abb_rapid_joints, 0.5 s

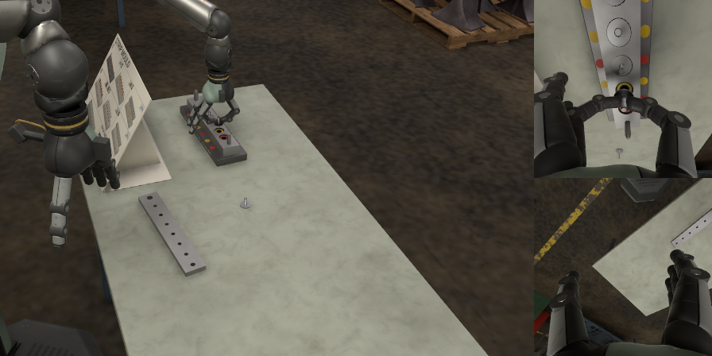R joints -36 138 48 111 -76 35 59, 487 -272 417, 0 0 -100, 0 100 0, 126, tips 0 -75 145, 23 74 147, 0 74 147, -23 74 147. L joints 86 66 -115 76 -61 5 -52, 491 545 78, 0 0 -100, 89 45 0, 4, tips 0 12 128, 23 -82 143, 0 -9 130, -23 -84 143. Torso joints 879. Base. Camera 864 -901 1008, -12 79 -60, 98 19 6
T_ROB_R: MoveAbsJ [-35.7,138.3,48.1,110.8,-75.5,34.7,58.9], vmax, fine, tool0;
T_ROB_R: g_MoveTo 126.1;
T_ROB_R: Set_thumb [0.0,-75.3,145.1];
T_ROB_R: Set_index [23.0,73.6,146.7];
T_ROB_R: Set_middle [0.0,73.7,146.7];
T_ROB_R: Set_ring [-23.0,73.7,146.7];
T_ROB_L: MoveAbsJ [86.2,66.4,-115.1,75.9,-61.4,5.3,-51.9], vmax, fine, tool0;
T_ROB_L: g_MoveTo 3.5;
T_ROB_L: Set_thumb [0.0,12.4,128.1];
T_ROB_L: Set_index [23.0,-82.0,142.9];
T_ROB_L: Set_middle [0.0,-8.8,129.8];
T_ROB_L: Set_ring [-23.0,-84.3,142.5];
Set_torso [878.8];
Set_base [0.0,0.0,0.0];

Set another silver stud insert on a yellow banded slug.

T_ROB_R: MoveAbsJ [-35.7,138.3,48.1,110.8,-75.6,34.8,58.9], vmax, fine, tool0;
T_ROB_L: MoveAbsJ [84.3,65.6,-115.3,74.2,-59.4,5.4,-52.3], vmax, fine, tool0;
T_ROB_L: g_MoveTo 0.0;
T_ROB_L: Set_thumb [0.0,10.7,127.1];
T_ROB_L: Set_index [23.0,-82.4,142.9];
T_ROB_L: Set_middle [0.0,-4.4,127.5];
T_ROB_L: Set_ring [-23.0,-84.2,142.6];
Set_base [-0.1,-0.1,0.0];
